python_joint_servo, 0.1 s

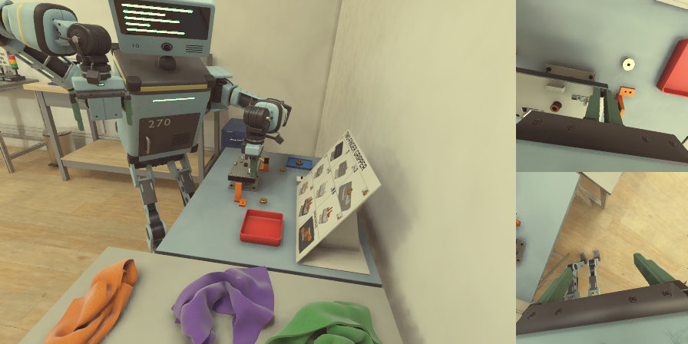R joints 11 135 35 115 133 -81 42, 408 -288 293, 0 0 -100, 0 -100 0, 110. L joints 106 29 -73 93 80 -101 105, 541 137 90, 1 0 -100, 69 -72 0, 9. Torso joints 387. Base. Camera 1234 -396 531, -70 56 -45, 60 80 7
right.servo_j([0.198, 2.353, 0.604, 1.999, 2.317, -1.419, 0.729])
right.gripper.move(0.110)
left.servo_j([1.858, 0.504, -1.279, 1.618, 1.388, -1.766, 1.835])
left.gripper.move(0.009)
torso.move(0.387)
base.move(0.000, 0.000, 0.000)

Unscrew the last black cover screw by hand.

right.servo_j([0.198, 2.351, 0.603, 2.000, 2.316, -1.419, 0.729])
left.servo_j([1.840, 0.494, -1.253, 1.612, 1.375, -1.785, 2.316])
left.gripper.move(0.000)
